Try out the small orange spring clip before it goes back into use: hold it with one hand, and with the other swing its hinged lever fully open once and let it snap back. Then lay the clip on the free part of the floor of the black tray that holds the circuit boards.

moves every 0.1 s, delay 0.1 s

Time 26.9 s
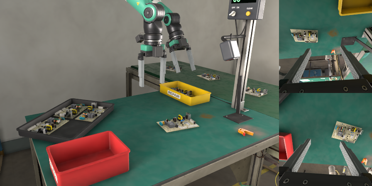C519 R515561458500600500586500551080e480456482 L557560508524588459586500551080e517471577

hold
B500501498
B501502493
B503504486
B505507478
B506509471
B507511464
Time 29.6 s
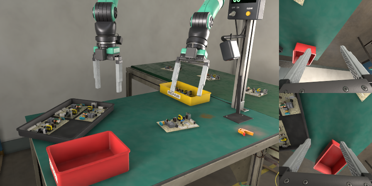C519 R475561442500600500585500447080e481457485 L539560428474588459585500447080e582471495

B514520436
B513518441
B511516446
B510514452
B508513458
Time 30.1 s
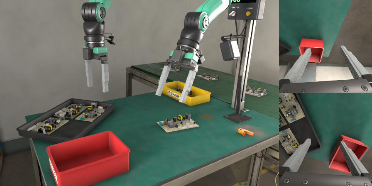C519 R466561444500600500570500428080e481457485 L525560415466588466570500428080e582471471

B507511465
B506509472
B505506479
B503504486
B501502493
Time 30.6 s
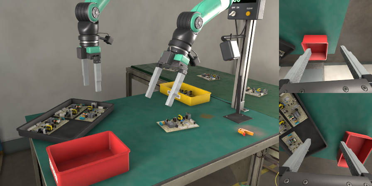C519 R461561446500600500560500420080e482457485 L516560411462588471560500420080e580471459

hold
hold
hold
hold
R500502500e500502500 L500502500
R500508500e500508500 L500508500e500508500
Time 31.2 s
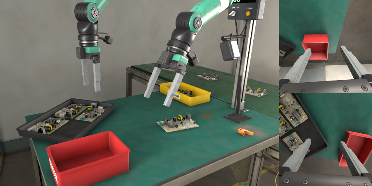C519 R461561447500600500559500420080e482456485 L515560410461588471559500420080e580471458

R500515500e500515500 L500515500e500515500
R500523500e496514492 L500522500e499521499
R500529499e494514490 L500528500e498525498
R499531499e496519493 L500531500e497527498
R500530500e499525499 L500530500e498527499
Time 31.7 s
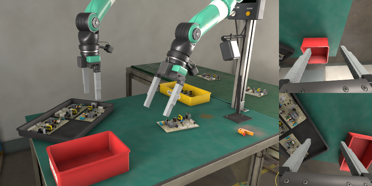C519 R461570447500600499559500420080e481461483 L515569410461588471559500420080e579478458

R500528500e500526500 L500527500e500526500
R500528499e500526500 L500526500e500526500
R499528499e500526500 L500526500e500526500
R499527499e500526501 L500526500e500526500
R499527499e500527501 L500526500e500526500
